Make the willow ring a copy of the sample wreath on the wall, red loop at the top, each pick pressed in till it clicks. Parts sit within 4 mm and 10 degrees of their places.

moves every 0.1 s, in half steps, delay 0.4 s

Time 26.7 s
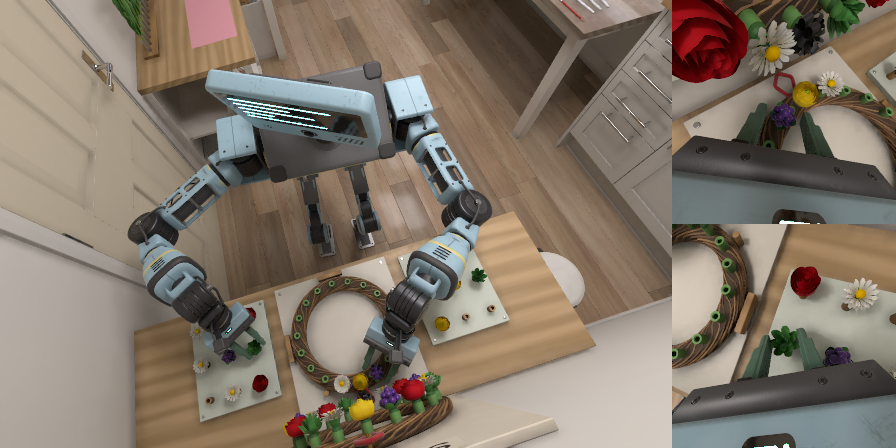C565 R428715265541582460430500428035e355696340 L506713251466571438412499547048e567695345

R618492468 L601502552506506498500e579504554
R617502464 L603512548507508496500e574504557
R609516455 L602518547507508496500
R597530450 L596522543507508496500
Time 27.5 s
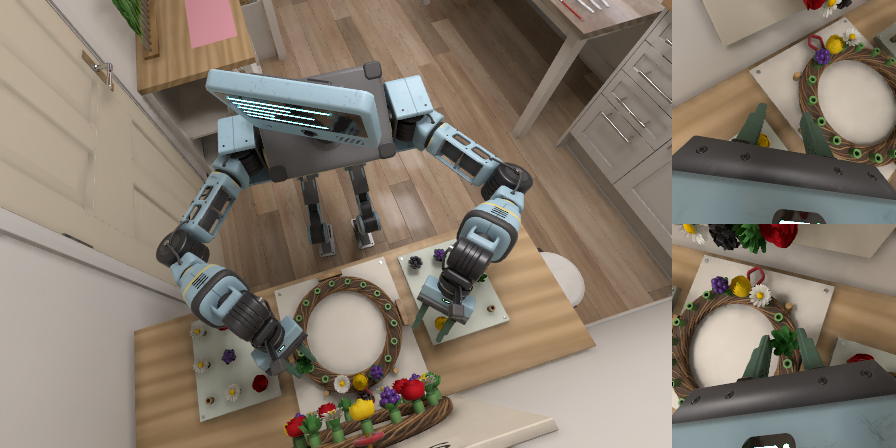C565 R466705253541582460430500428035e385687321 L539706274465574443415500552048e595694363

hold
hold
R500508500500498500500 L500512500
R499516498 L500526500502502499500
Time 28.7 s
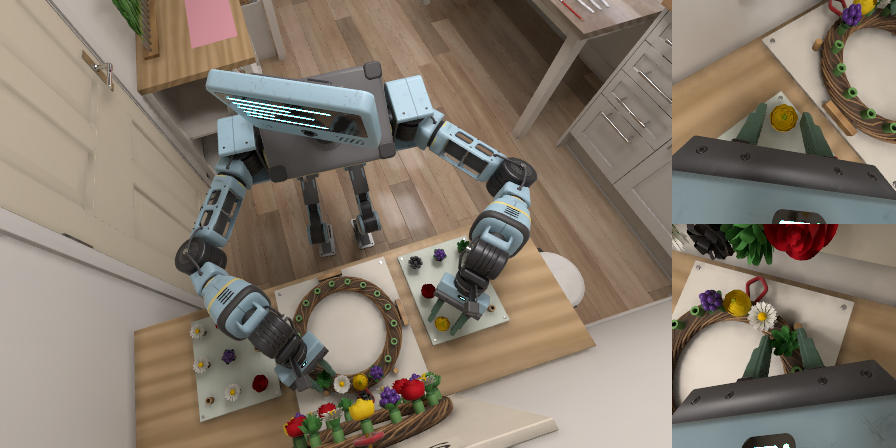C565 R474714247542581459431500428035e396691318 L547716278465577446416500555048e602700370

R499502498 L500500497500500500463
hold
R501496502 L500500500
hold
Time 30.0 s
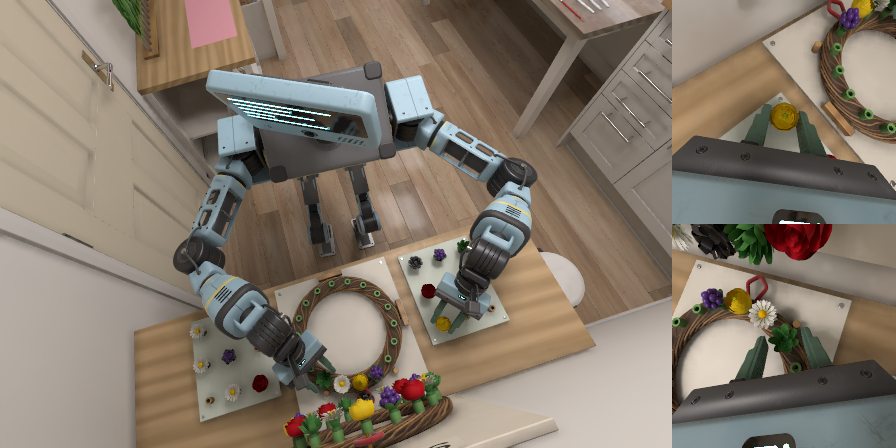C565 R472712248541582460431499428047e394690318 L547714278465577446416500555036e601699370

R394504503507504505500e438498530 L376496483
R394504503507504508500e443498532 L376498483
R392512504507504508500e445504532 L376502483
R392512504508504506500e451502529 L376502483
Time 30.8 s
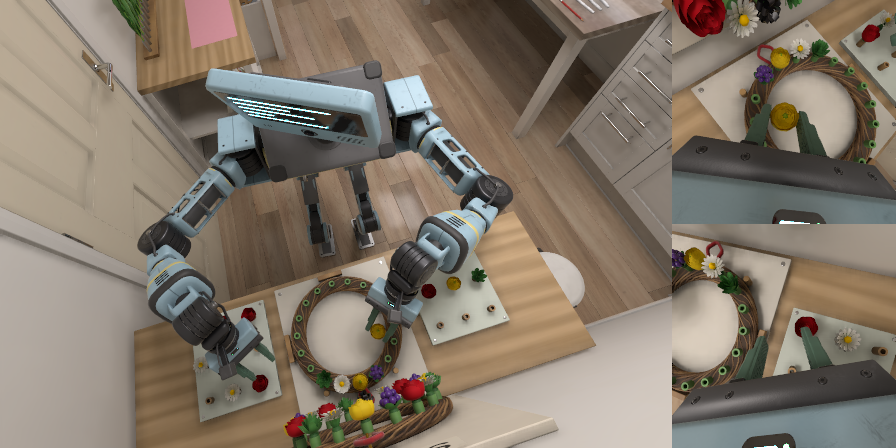C565 R435704254536586463428500431047e369688329 L503703272464577447416499555036e575688349

R401514502507504505500 L393528469
R426518501505504506500 L421528471
R456518501 L452524478
R480510501 L481514487
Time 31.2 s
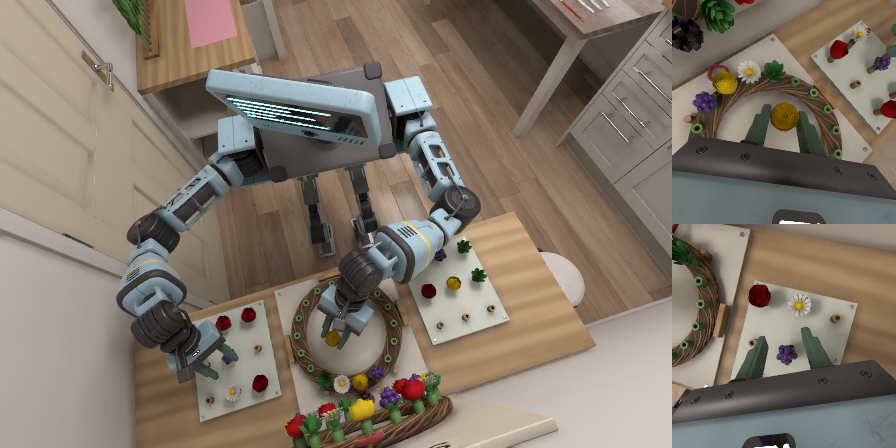C565 R412706255531589466426500433047e360688335 L477703267465577446416500554036e553685342

R496502501501500502500
R500500500
L500500500
R500502500
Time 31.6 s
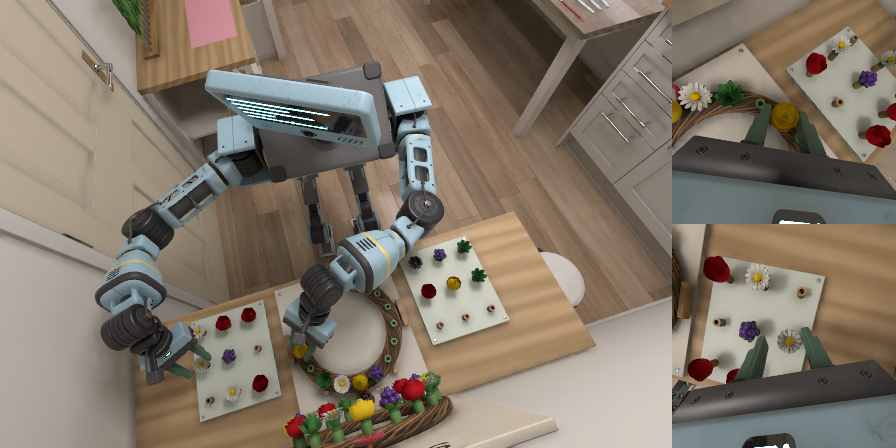C565 R395709256527591469425500434047e356689339 L459708262465577446416500554036e534685340

R500512500 L500506500
R500524500 L500514500
R500532500 L500520500
R500532500 L500522500
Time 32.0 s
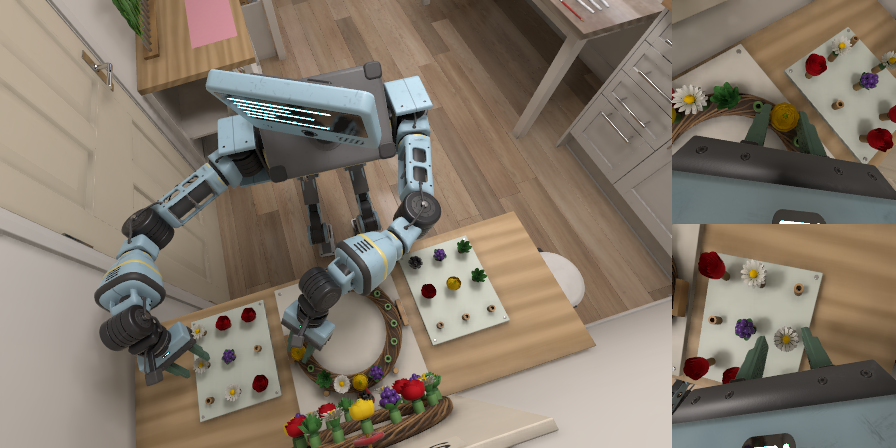C565 R395709256527591470425500434047e356689339 L459709261465577446416500554036e533686340

R500526500 L502530499
R500518500 L500534500
R500510500 L500530500
R500506497500500500460 L500528500
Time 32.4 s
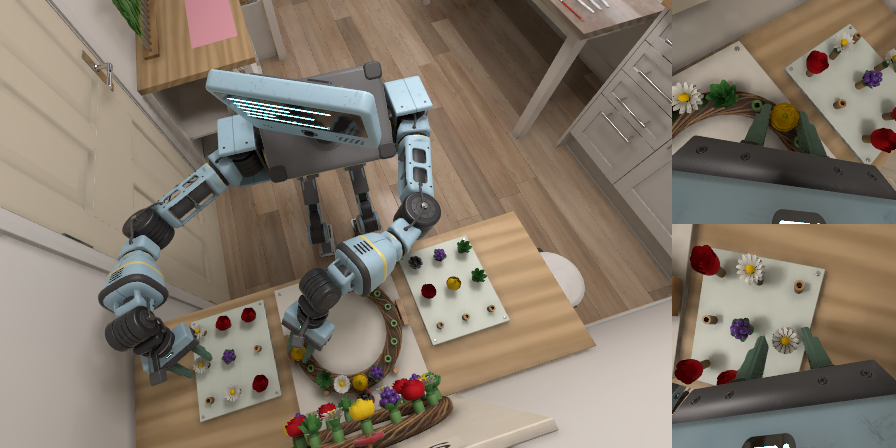C565 R395714256527591470425500434047e355691340 L458712261465577446416500554036e533687340

R500504497500500500460 L500516500
R500502497500500500460 L500504500506500498512
L500502500
hold
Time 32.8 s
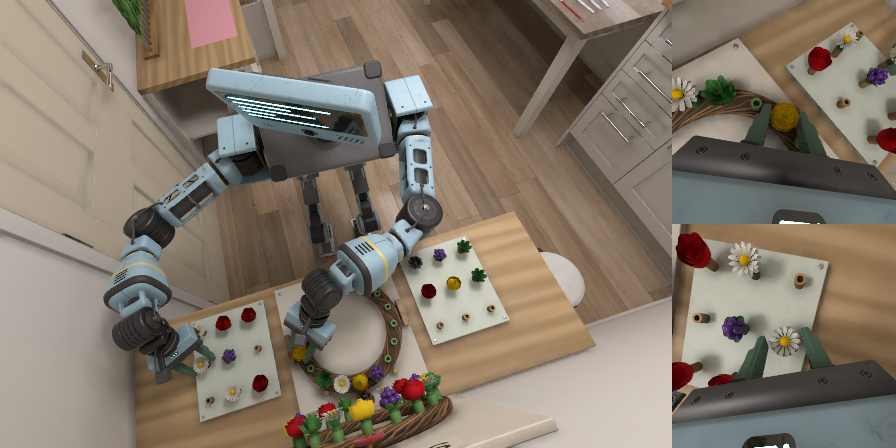C565 R395718256527591469425500434047e354692341 L458714261464575444416500554036e535689340

hold
L500498500
hold
hold
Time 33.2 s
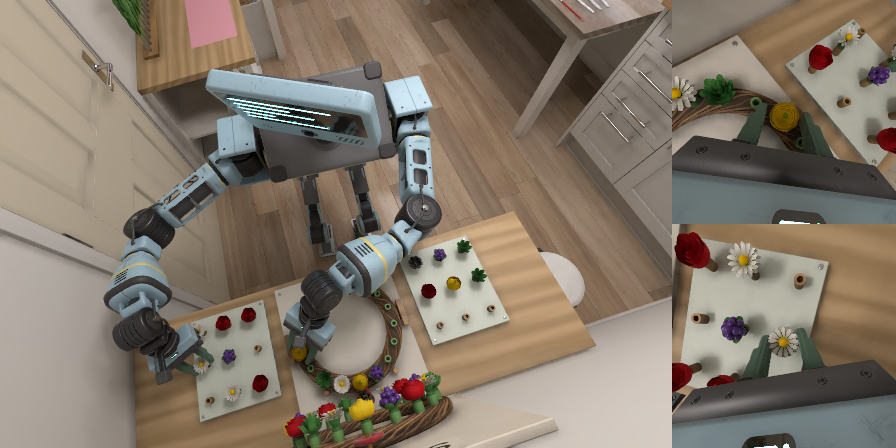C565 R395718256527591469425500434036e354692341 L458714261465576446416499554048e534689340

hold
R500482500 L505486509
R503460500 L516470521
R522428504 L537450539
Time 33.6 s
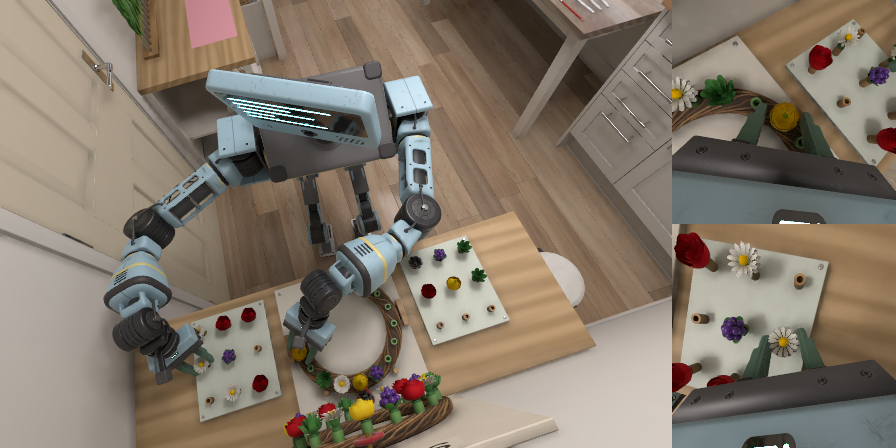C565 R395718256527591469425500434036e354692341 L458714261465577446416500554048e534689340

R548414509e526458478 L554442553
R584432514 L584456554502494499500
R613464520 L609482549502488499500
R630488522 L622498542503486500500
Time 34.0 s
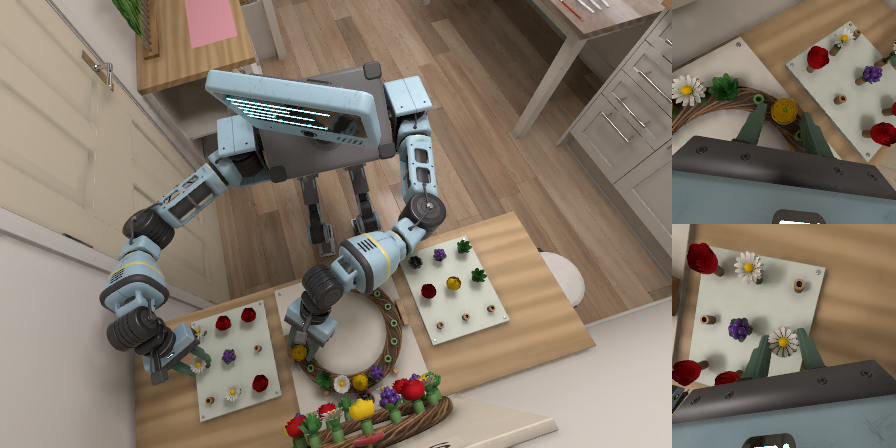C565 R395712256527591469424500434036e355691340 L460710264465577446416500554048e537687340

R633496522 L626506541504488499500
R633500525 L623506541504488499500
R631500526 L623508541504486499500
R630500524 L623508541504486499500
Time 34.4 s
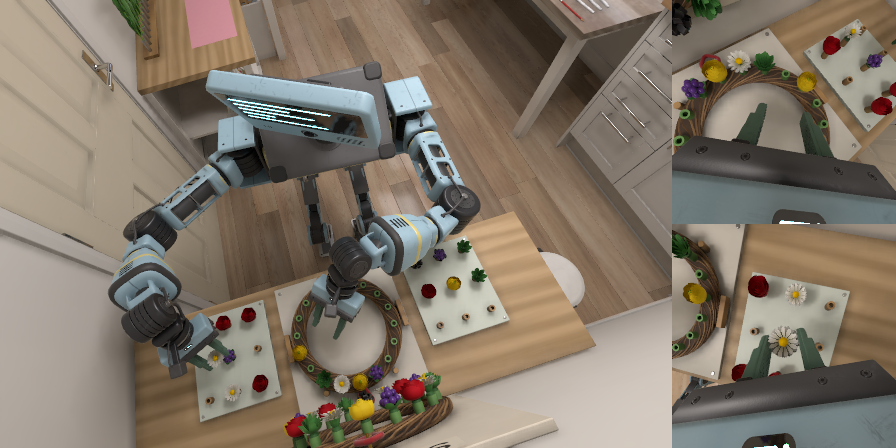C565 R415700259526591469424500435036e361685335 L480702275468577444413500549048e556684342

R632500523e580480464 L623506541504486499500
R632500523 L625506543504486499500
R630500524500500500500 L625506543504486499500
R630500524 L623508541504486499500e575506580
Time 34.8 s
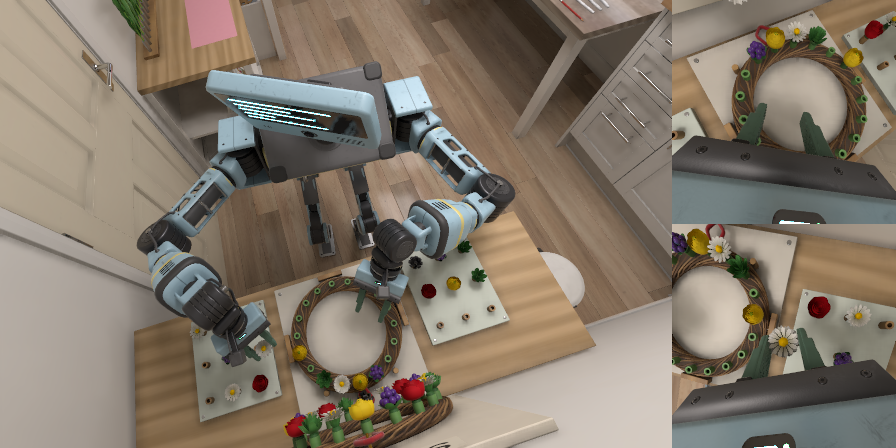C565 R443700264526591469424500435036e373683327 L506703284474578443409500540048e579687351

R630500522 L622506539504486499500e569502586
R631506516 L621504541503488497500
R630516509 L621506541502488499500
R624532496 L621508541503486500500
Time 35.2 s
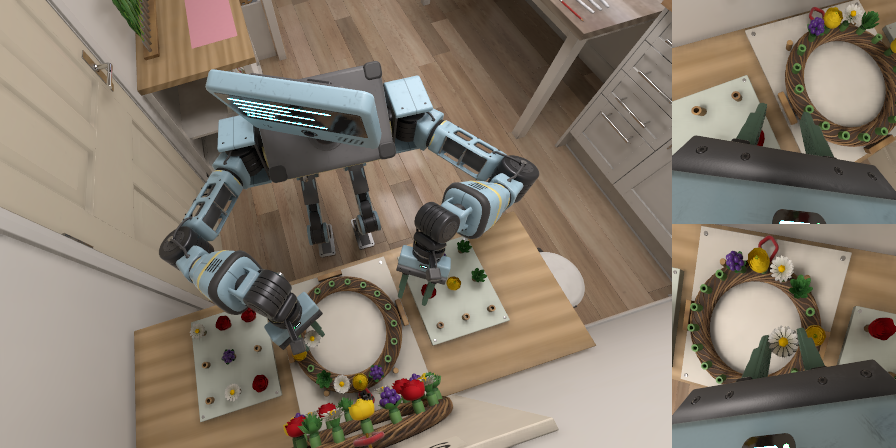C565 R472700269526592470424500435036e392680320 L533705293481579442405499531048e598690365

R613540484 L615512538504486499500
R585538482 L583514528503490497500
R556528485 L553518518502492499500
R525512489 L524512509
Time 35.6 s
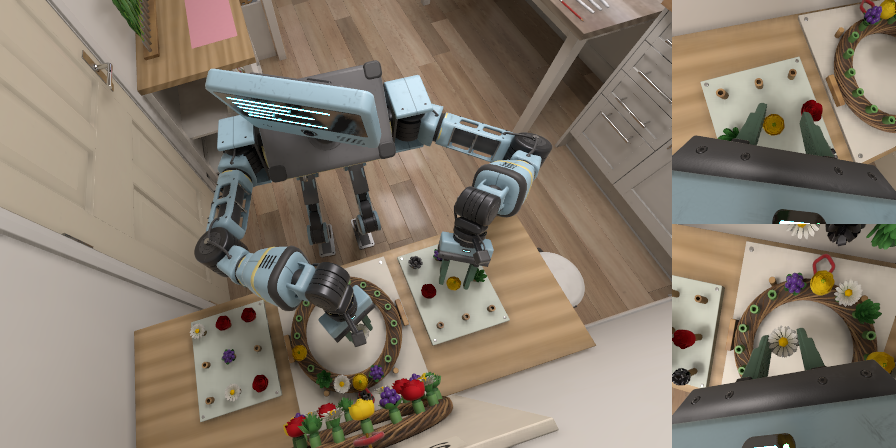C565 R500702272526592470424500435036e415677317 L559706302487580442402500521048e611691384

hold
hold
R498500501
hold
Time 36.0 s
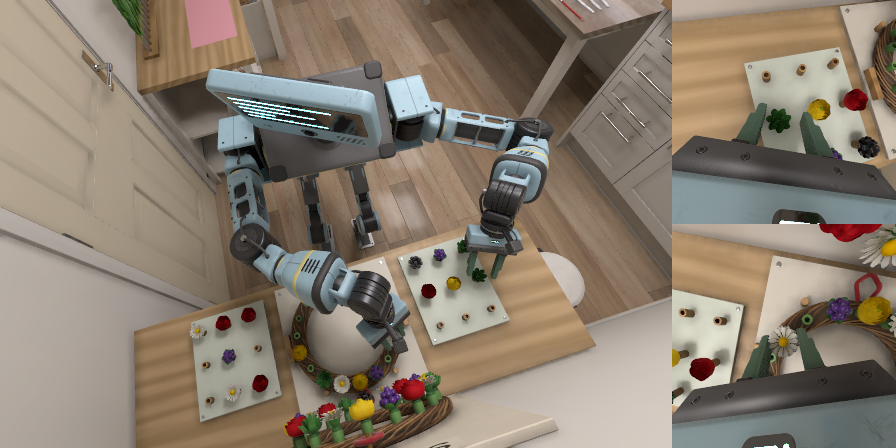C565 R516709269526592470424500435036e435679320 L575709308492581443401500514048e617693399

R500502500 L500502500
R500508500 L500512500
R500514500 L500526500
R500518500 L501532502
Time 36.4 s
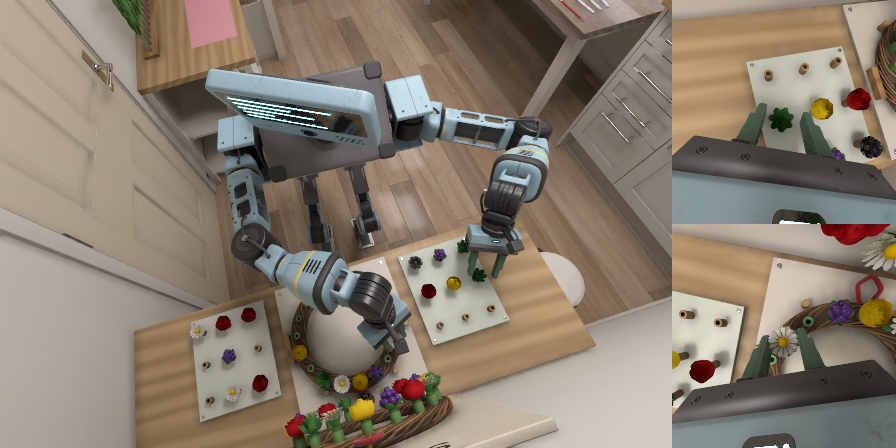C565 R516709269526591469424500435036e436679320 L575709308492581443401500514048e617693400

R500524500 L501532502
R500532500 L500526500
R499534498 L498520501
R499530498 L500510500
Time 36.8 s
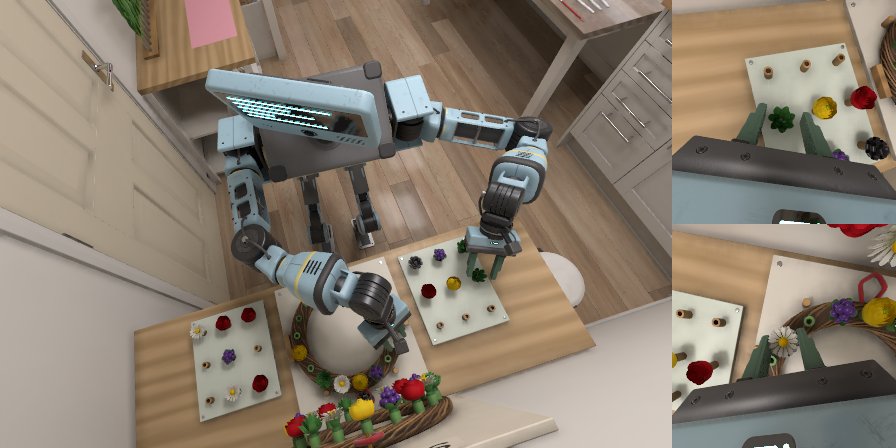C565 R516711269526591470424500435036e436680320 L575713308492581443401500514048e618694400

R499526498 L500504497501500502460
R499516498 L500502497501500502460
R499504498503500503511 L500502497500500500460
R499502498501500504500 L502500499500500500490
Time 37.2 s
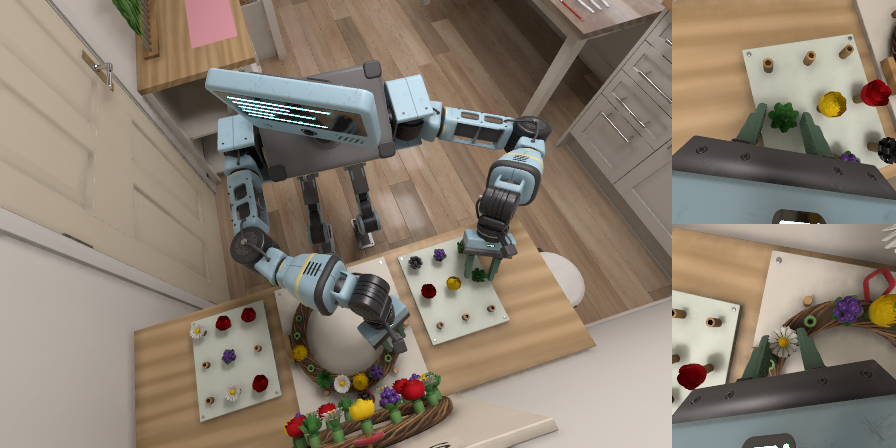C565 R516714269528591468424500435036e434683319 L575717309492581442401500514048e618696402

R502498499 L502500499500500500490
L500500500500498500490
hold
hold
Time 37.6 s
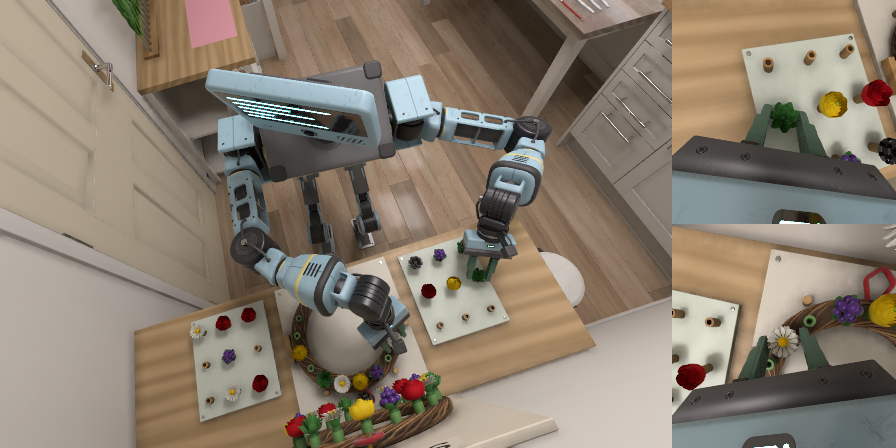C565 R516715268527591469424500435047e434683319 L575718308492581443401500514035e618696402

hold
hold
hold
R494484505 L500488500
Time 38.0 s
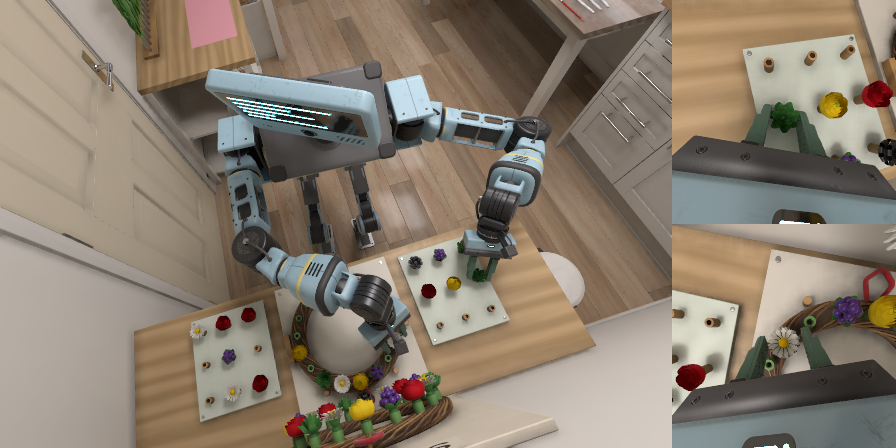C565 R516715268526592469424499435047e435682319 L575718308492582443401500513035e618696402

R486462512 L499470498e499484493
R472434519 L490446495
R454418524 L475432490
R421428513 L450442480
R391458497502502499500 L427466471502502499500
R377484480503504500500 L415484463
